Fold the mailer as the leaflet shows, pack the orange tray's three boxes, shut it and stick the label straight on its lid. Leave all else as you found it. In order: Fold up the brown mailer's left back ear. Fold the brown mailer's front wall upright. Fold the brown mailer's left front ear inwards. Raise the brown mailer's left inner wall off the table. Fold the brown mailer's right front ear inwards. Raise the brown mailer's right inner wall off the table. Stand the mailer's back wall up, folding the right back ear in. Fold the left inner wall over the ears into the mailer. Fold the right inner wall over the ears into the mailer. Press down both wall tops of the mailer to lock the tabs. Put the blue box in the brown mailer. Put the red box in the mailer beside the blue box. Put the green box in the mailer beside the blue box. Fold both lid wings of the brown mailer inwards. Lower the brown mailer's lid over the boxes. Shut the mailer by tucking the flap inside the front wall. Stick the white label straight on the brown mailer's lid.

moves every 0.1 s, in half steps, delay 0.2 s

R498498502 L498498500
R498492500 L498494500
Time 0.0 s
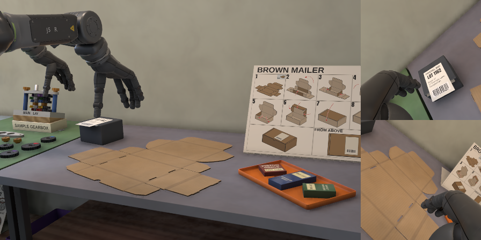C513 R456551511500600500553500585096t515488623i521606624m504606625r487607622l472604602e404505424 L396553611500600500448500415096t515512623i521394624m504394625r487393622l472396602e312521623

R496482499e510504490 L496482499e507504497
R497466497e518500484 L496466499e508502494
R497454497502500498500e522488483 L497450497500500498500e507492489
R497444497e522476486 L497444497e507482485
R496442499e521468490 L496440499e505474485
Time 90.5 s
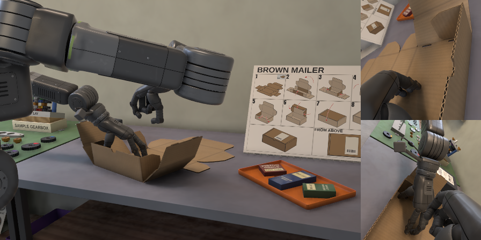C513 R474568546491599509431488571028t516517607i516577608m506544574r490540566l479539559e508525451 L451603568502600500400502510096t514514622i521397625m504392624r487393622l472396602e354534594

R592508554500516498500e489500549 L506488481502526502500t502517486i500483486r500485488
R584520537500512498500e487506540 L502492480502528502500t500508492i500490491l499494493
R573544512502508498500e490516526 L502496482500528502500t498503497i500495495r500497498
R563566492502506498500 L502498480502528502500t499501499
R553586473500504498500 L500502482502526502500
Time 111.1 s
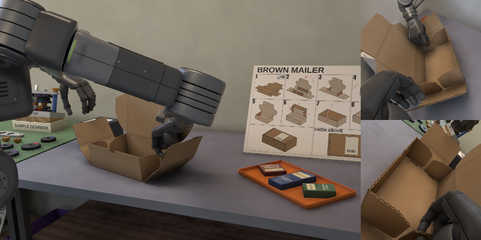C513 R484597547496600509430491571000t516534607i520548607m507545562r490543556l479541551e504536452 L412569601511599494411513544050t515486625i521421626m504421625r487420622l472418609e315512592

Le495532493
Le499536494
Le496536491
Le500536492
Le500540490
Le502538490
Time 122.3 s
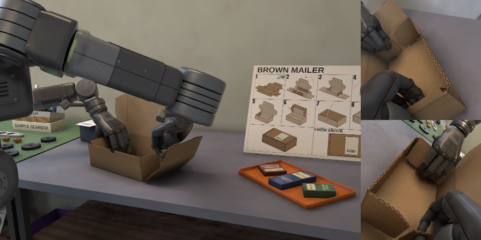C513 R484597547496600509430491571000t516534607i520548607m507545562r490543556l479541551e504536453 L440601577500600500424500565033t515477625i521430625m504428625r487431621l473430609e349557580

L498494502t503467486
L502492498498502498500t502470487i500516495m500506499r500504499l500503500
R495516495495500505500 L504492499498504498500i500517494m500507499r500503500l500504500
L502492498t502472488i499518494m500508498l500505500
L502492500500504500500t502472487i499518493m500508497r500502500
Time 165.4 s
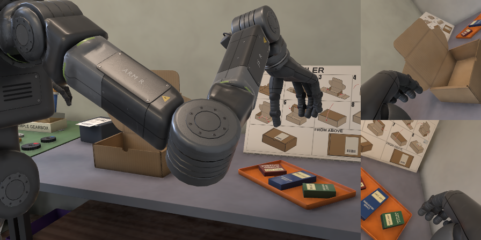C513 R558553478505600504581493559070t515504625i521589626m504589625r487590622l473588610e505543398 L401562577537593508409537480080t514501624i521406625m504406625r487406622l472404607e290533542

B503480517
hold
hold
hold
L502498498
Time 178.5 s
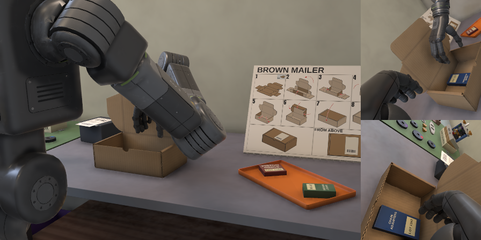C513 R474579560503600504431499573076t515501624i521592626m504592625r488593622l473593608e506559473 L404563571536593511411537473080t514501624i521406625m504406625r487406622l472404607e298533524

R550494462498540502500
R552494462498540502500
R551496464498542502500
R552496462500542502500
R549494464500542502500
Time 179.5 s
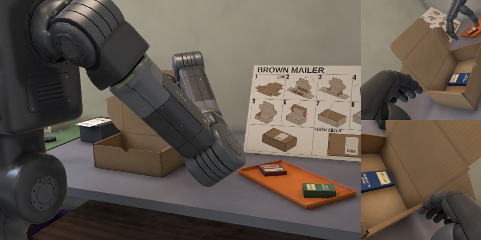C513 R499576542501600501496499600076t515501624i521592626m504592625r488593622l473592608e513564450 L404563571536593511411537473080t514501624i521406625m504406625r487406622l472404607e298533524

R554502479502542502500
R555506482502542502500
R556508488503540503500
R558512491503540505500
R558514497505540505500
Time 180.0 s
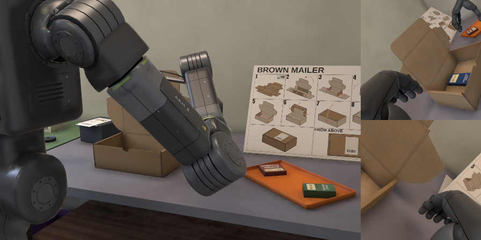C513 R512577536499600502531499595076t515501624i521592626m504592625r488593622l473592608e512567444 L404563571536593511411537473080t514501624i521406625m504406625r487406622l472404607e298533524

R560516499505542505500
R557518501505542503500
R557516501505540503500
R557516501505540503500
R559516501505540505500
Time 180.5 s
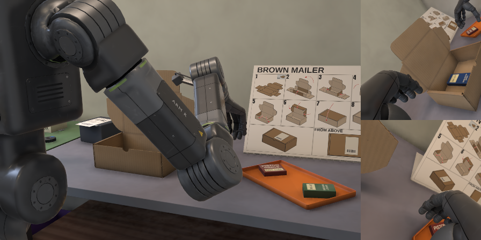C513 R527581536496600507565497576076t515501624i521592626m504592625r488593622l473592608e509569443 L404563571536593511411537473080t514501624i521406625m504406625r487406622l472404607e298533524

R559516503505542505500
R559516503505542503500
R557516501505542503500
R557518501505540503500
R559516501507540504500
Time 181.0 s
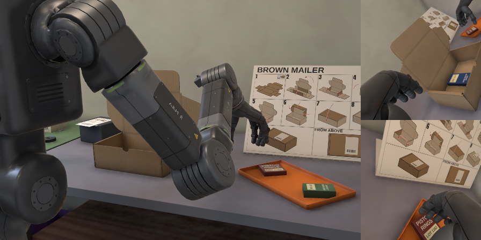C513 R541585536496599513587497549076t515501624i521592626m504592625r488593622l473592608e506570448 L404563571536593511411537473080t514501624i521406625m504406625r487406622l472404607e298533524

R557516501507540504500
R557516501505542505500
R553516500505540505500
R537510500503526503500
hold
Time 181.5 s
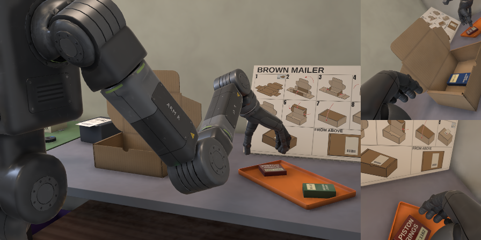C513 R554589537497598519598499520076t515501624i521592626m504592625r488593622l473592608e505570453 L404563571536593511411537473080t514501624i521406625m504406625r487406622l472404607e298533524

hold
hold
R500524500
R502548500
R500556498
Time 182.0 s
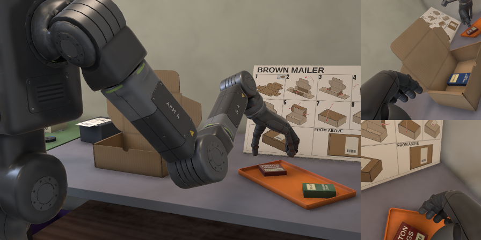C513 R558590537498598521600500508076t515501624i521592626m504592625r488593622l473592608e505569456 L404563571536593511411537473080t514501624i521406625m504406625r487406622l472404607e298533524

R500544498
R500526498
hold
hold
hold
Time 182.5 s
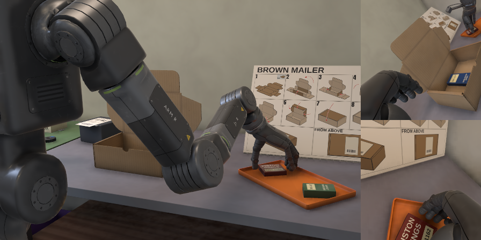C513 R558600537498598521600500509076t515501624i521592626m504592625r488593622l473592608e502571454 L404563571536593511411537473080t514501624i521406625m504406625r487406622l472404607e298533524

R502502500t500505500i500496500m500495500r500495500l500494501
R502506500l500494501
Ri500496500m500495500r500495500l499496500
Rt500504500i500495500m500495500r500495500l499501499
Rt500504500m500495500r500495500l499503498
Rt500504500i500495500m500495500r500495500l499503498
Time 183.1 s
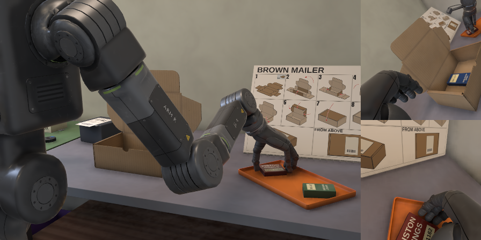C513 R558601537498598521600500509067t515506624i521588625m504588625r488588622l474583611e502571454 L404563571536593511411537473080t514501624i521406625m504406625r487406622l472404607e297533524

Rt500504500i500495500m500495500r500495500l499504498
Rt500499500i500495500m500500499r500495500l499504498
Rt500503500i500499500m500499500l499508498
R500496498t500510500i500498500m500498500r500499500
R500480498t500516499i500496500m500497500
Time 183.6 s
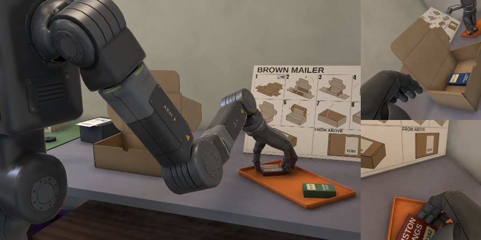C513 R558601537498598521600500509059t515508624i521582626m504582625r488581622l474583611e502571454 L404563571536593511411537473080t514501624i521406625m504406625r487406622l472404607e297533524

R500460498t500516499i500494500r500499500e514490501
R494432501498498500500t500516498i500492499m500495499
R480418499496496499500m500494499
R445426500494486499500
R410450498490478498500r500498499
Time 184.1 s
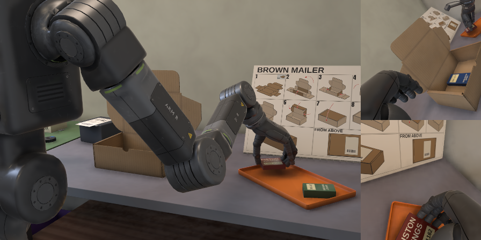C513 R557592537498598520600500509057t516510624i521582626m504582625r487582622l473590609e504569455 L404563571536593511411537473080t514501624i521406625m504406625r487406622l472404607e298533524

R388466497486472497500
R382470496484470496500
R384474498486470497500e483508502
R384478504488470497500e483506511
R387482511490470498500
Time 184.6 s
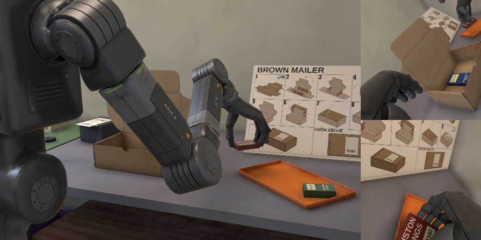C513 R537582536498599512597499526057t516510624i521582625m504582625r487582621l473590609e501571455 L404563571536593511411537473080t514501624i521406625m504406625r487406622l472404607e298533524

R387484519492470500500
R389486528495470503500e485498531
R391488537499472504500e498488534
R396494544501472504500e512478536
R396498552503472505500e519470541
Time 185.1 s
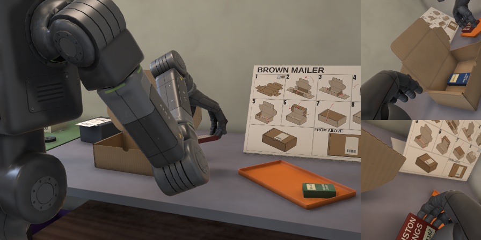C513 R508577539498600504587500549057t516510624i521582625m504582625r487582621l473590609e496572460 L404563571536593511411537473080t514501624i521406625m504406625r487406622l472404607e297533524

R401502557505472507500e525464545
R402504562506472510500e523460550
R403504564508472510500t499515499e517458553
R403504566508472510500e494470552
R401504568508470510500e470482551
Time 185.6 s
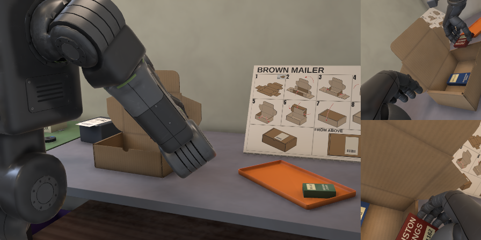C513 R482577552493600505573501569057t516510624i521582625m504582625r487582621l473590609e501565470 L404563571536593511411537473080t514501624i521406625m504406625r487406622l472404607e298533524

R399504567508472510500e452492549
R399504565508472508500e449492546
R406502563508474508500
R439500542507482506500
hold
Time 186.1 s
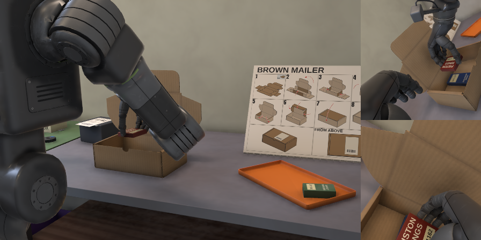C513 R457578568485599508554501584057t515510624i521582625m504582625r487582621l473590609e494560483 L404563571536593511411537473080t514501624i521406625m504406625r487406622l472404607e298533524

hold
hold
hold
hold
R500538500
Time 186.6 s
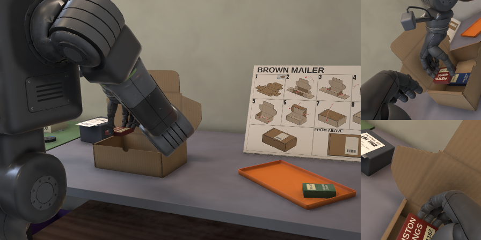C513 R449579574482598510547500588057t515510624i521582625m504582625r487582621l473590609e490559486 L404563571536593511411537473080t514501624i521406625m504406625r487406622l472404607e298533524

R500576498
R501604494
R501594496e494526472
R501574496
R502546498
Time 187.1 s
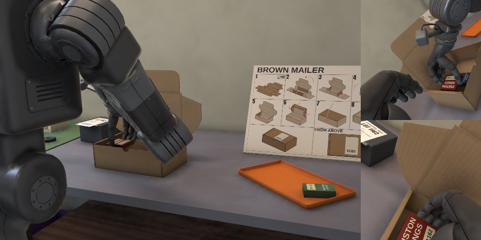C513 R449590573482598509547500588057t515510624i521582625m504582625r487582621l473590609e488563482 L404563571536593511411537473080t514501624i521406625m504406625r487406622l472404607e298533524

R502518498
hold
hold
hold
R502502500t500508500i500496500m500497500r500499500
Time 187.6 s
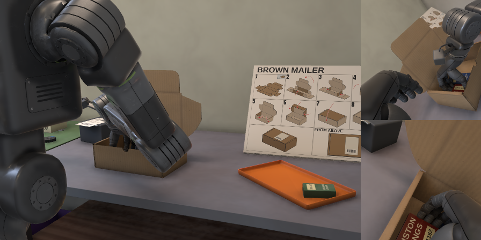C513 R449601573482598510547500588057t515510624i521582625m504582625r487582621l473591609e487566479 L404563571536593511411537473080t514501624i521406625m504406625r487406622l472404607e298533524

Rt500499500i500499500m500499500r500499500
Ri500501500m500501500r500501500l500501500
Rt500499500i500502500m500502500r500502500l500502499
Rt500499500i500503500m500503500r500503500l500503499
Rt500498500i500503500m500503500r500504500
Rt500496500i500505500m500506500r500506500l499504499
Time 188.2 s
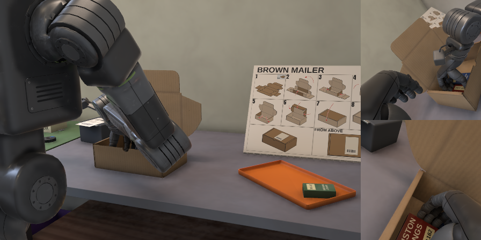C513 R449601573482598510547500588061t515507624i521584625m504583625r487583621l474591609e487566479 L404563571536593511411537473080t514501624i521406625m504406625r487406622l472404607e298533524

Rt500497500r500505500l499505498
Ri500503500l499506498
Rl498506497
R502476500l499504498
R502434500l499501499
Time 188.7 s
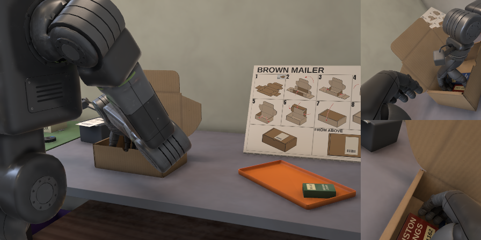C513 R449602573482598510547500588070t515504624i521589625m504590625r487590621l473597606e487566479 L404563571536593511411537473080t514501624i521406625m504406625r487406622l472404607e298533524

R500396500l500498501
R500384498e510466535
R500408498l501496502e509470531
R502448500l501495502
Rl500496502
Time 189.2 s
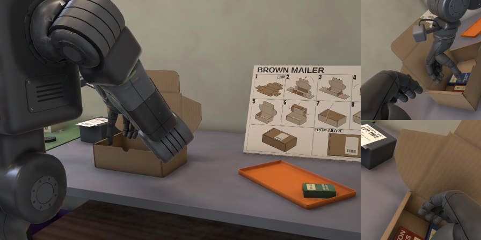C513 R449581573482598510547500588071t515504624i521589625m504590625r487590621l472596606e490560485 L404563571536593511411537473080t514501624i521406625m504406625r487406622l472404607e298533524

Rl500497502
R500500498l500499501
R500500498
hold
R502500498
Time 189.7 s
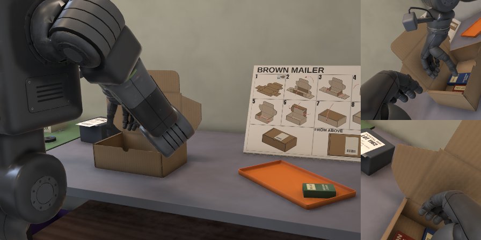C513 R449579573482598510547500588071t515504624i521589625m504590625r487590621l472592608e490560486 L404563571536593511411537473080t514501624i521406625m504406625r487406622l472404607e298533524

hold
R502500498
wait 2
R539496474498498498500t500505500i500495500m500495500r500496500l500497500
R577494450497496493500
R601492435496494491500i500498500m500499500
R603492435496492491500t501515499i500493500m500496500l499502499e578494438
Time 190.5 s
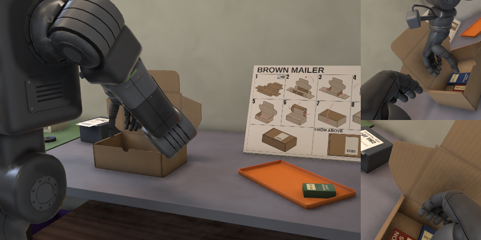C513 R453579570483598509547500588066t515506624i521587625m504587625r487588621l473587610e491560484 L403563572536593511411538473080t514501624i521406625m504406625r487406622l472404607e298533524

R601492435496494491500t500501500i500499500m500499500e576488435
R599492436496494491500t500497500i500501500
R597494436494494490500
R599494436494494490500
R599494436495494493500
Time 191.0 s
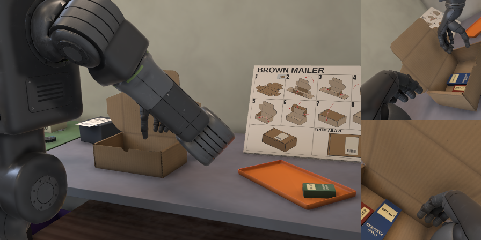C513 R478578554490599505542499591059t515510624i521584625m504584625r488586621l474584611e510559468 L404563571536593511411537473080t514501624i521406625m504406625r487406622l472404607e298533524

R601494437495494493500
R601498437495494493500
R602502437497494493500e549462409
R600506439497494495500
R602508439497494495500
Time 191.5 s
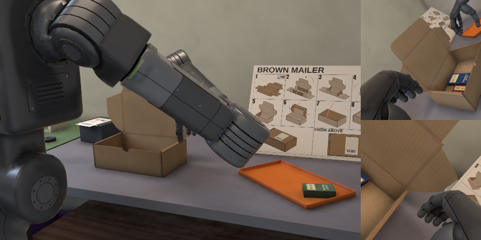C513 R502577539497600501537500593061t515509624i521585625m504585625r487586621l474584611e523554448 L404563571536593511411538473080t514501624i521406625m504406625r487406622l472404607e298533524

R602512439498492498500
R602516439500492498500
R602518439500494500500
R601520443500494500500
R601520443500494500500
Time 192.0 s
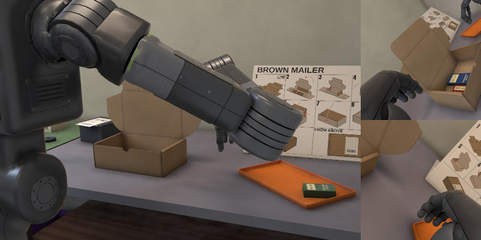C513 R529580522500600500531500595061t515509624i521585625m504585625r487586621l474584611e533541421 L404563571536593511411537473080t514501624i521406625m504406625r487406622l472404607e297533524

R601522443500494500500
R604522441500494500500
R601522443500492500500
R601522443500492500500
R601522443500494500500
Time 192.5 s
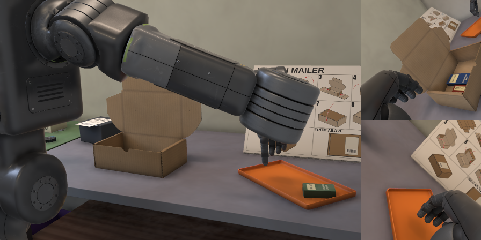C513 R552585509500600500526500597061t515509624i521585625m504585625r487586621l474584611e534533410 L404563571536593511411537473080t514501624i521406625m504406625r487406622l472404607e297533524

R601522443500494500500
R594520448498494498500
R563512465
R523504487
R502498498500498500500
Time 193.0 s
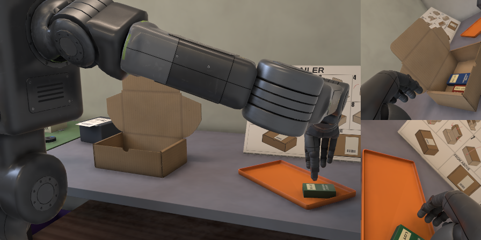C513 R576590496500600500521500598061t515509624i521585625m504585625r487586621l474584611e534529406 L404562571536593511411537473080t514501624i521406625m504406625r487406622l472404607e297533524

hold
hold
R500500502
R500514502
R500538502
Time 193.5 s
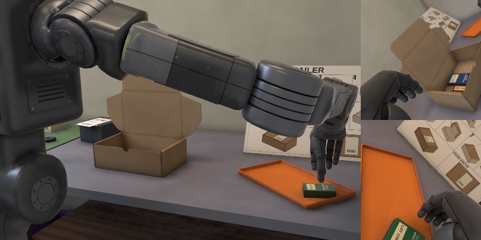C513 R577591495500600500520500598061t515509624i521585625m504585625r487586621l474584611e534529407 L404563571536593511411537473080t514501624i521406625m504406625r487406622l472404607e298533524

R500552502
R500550502
R500534500
R500516500
hold
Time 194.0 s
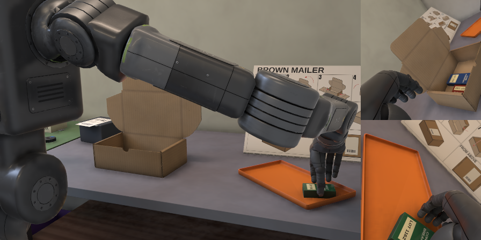C513 R577600495500600500520500598061t515509624i521585625m504585625r487586621l474584611e533533408 L404563571536593511411537473080t514501624i521406625m504406625r487406622l472404607e298533524

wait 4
R500498502
R499498504
hold
hold
hold
R500502500t500505500i500495500m500495500r500495500l499502499
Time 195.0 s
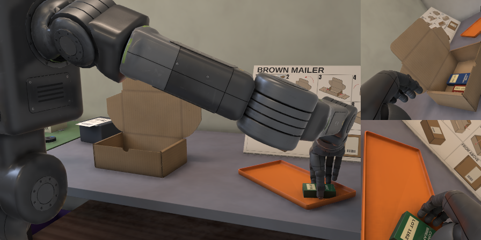C513 R577601495500600500520500598061t515509624i521585625m504585625r487586621l474584611e533534409 L404563571536593511411537473080t514501624i521406625m504406625r487406622l472404607e298533524

R500506500l499502499
Rt500505500i500495500m500495500r500495500l499502499
Rt500504500i500495500m500495500r500495500l499503498
Rt500504500i500495500m500495500r500495500l499504498
Rt500504500i500495500m500495500r500495500l499505498
Rt500504500i500495500m500495500r500495500l499508498
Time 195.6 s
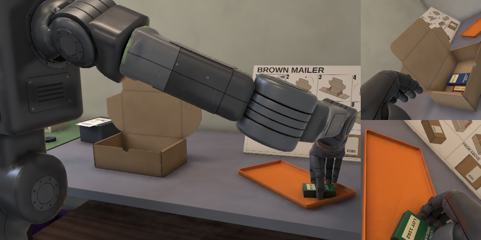C513 R577602495500600500520500598047t515515624i521578625m504577625r488578621l474582611e533535409 L404563571536593511411537473080t514501624i521406625m504406625r487406622l472404607e298533524

Rt500502500i500499500m500499500r500494500
Rt500508499i500497499m500499499
R500496502t501514498i500495499m500498499r500499500
R500482502t500516497i500493499m500497499r500499500
R500460502t500516497i500492499m500496499r500498499
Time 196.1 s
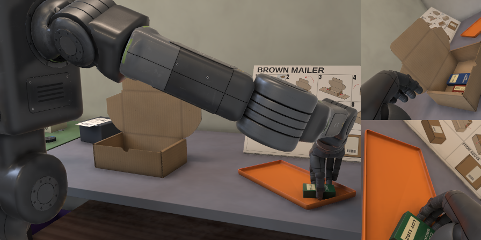C513 R577602495500600500520500598043t516516625i521574625m504574625r487573622l472590609e533535409 L404563571536593511411537473080t514501624i521406625m504406625r487406622l472404607e298533524

R495434505m500495499e511462486
R483418513500502500500t500514498
R453430528500504500500
R422454546500508500500
R401474557500508500500
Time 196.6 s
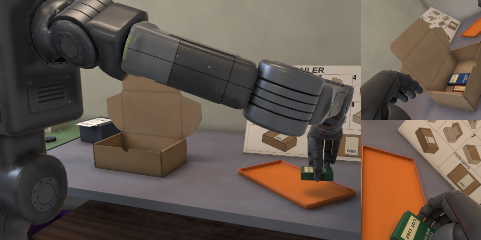C513 R575589496500600500520500598041t516518624i521574625m504574625r487573621l472590609e534529407 L404563571536593511411537473080t514501624i521406625m504406625r487406622l472404607e297533524

R396478562500508500500
R396480562500508502500
R398482563500510502500
R396482562500510502500
R396482562500510500500t499515497r500499500
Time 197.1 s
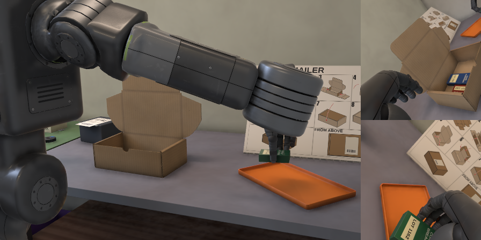C513 R551583510500600500527500596041t516518624i521574625m504574625r487573621l472590609e535530409 L404563571536593511411537473080t514501624i521406625m504406625r487406622l472404607e297533524

R398480561500508500500
R398482561500508500500
R396484562500508500500
R398486563500510500500
R399490565500508500500
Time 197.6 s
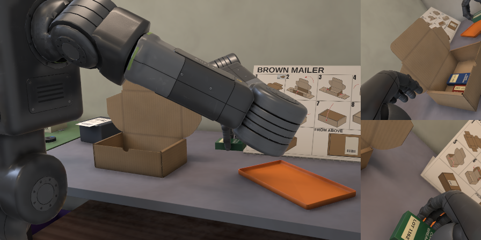C513 R526578525500600500534500594041t515518624i521574625m504574625r487574622l472590609e533541423 L404563571536593511411537473080t514501624i521406625m504406625r487406622l472404607e298533524

R401494566500508500500
R401498568500508500500
R403500566500508500500e452526604
R404502569500508500500e446520601
R404506570502506500500e441516599
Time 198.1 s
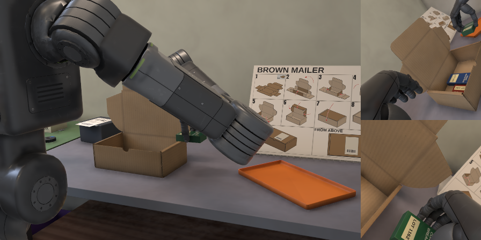C513 R501577541500600500541500591041t515518624i521574625m504574625r487574622l472590609e525553448 L404563571536593511411537473080t514501624i521406625m504406625r487406622l472404607e298533524

R404510570502506502500e433514596
R411508566500506500500
R443504542500504500500
R478500517
hold
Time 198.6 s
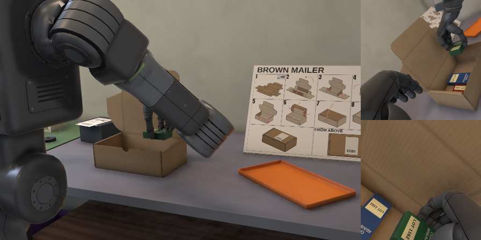C513 R478579558500600500546500589041t515518624i521574625m504574625r487574622l472590609e510557472 L404563572536593511411537473080t514501624i521406625m504406625r487406622l472404607e298533524

hold
hold
hold
R502538500500502500500
R502576498
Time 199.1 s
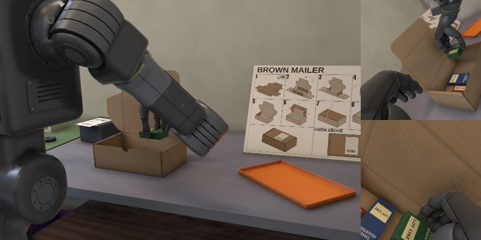C513 R476579559500600500547500588041t515518624i521574625m504574625r487574622l472590609e507557475 L404563571536593511411537473080t514501624i521406625m504406625r487406622l472404607e298533524

R503602497
R502596498
R502576498
R500544498e494508490
R500518500
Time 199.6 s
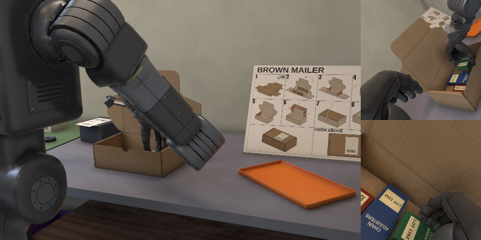C513 R477600559500600499547500588041t515518624i521574625m504574625r487574622l472590609e504563469 L404563571536593511411537473080t514501624i521406625m504406625r487406622l472404607e298533524

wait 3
R502498498
hold
hold
R503498497
hold
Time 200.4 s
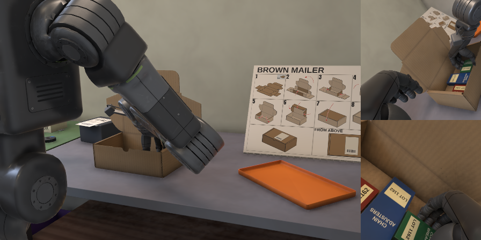C513 R477602559500600500547500588041t515518624i521574625m504574625r487574622l472590609e504564468 L404563571536593511411537473080t514501624i521406625m504406625r487406622l472404607e298533524

hold
R502498500
hold
Rt499511498i499494499m501497499r501498500
Rt500504500i500498500m500499500r500499500
Rt500499500i500501500m500501500r500501500
Rt500499500i500501500l500501499
Rt500499500i500502500m500502500r500502500l500502499
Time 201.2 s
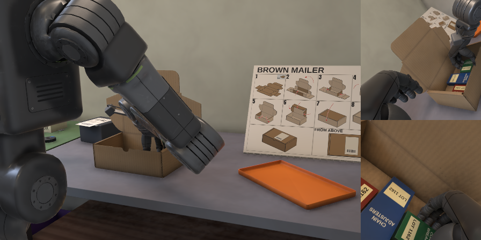C513 R477602559500600500547500588042t515517624i521574625m504574625r488574622l472590609e504564468 L404563571536593511411537473080t514501624i521406625m504406625r487406622l472404607e298533524

Rt500498500i500503500m500503500r500503500l500504499
Rt500495500i500506500m500506500r500507500l499507497
Rt500496500l499505498
R502500498t500498500l500501500
Rl500498501
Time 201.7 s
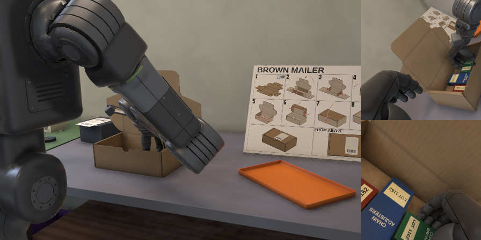C513 R477602559500600500547500588050t515514625i521579626m504579625r487578622l473593608e504564468 L404563571536593511411537473080t514501624i521406625m504406625r487406622l472404607e298533524

R502492498l500497501
R502456498l500497501
R502416500l500497501
R500388500l500496501
R500392500e514464536
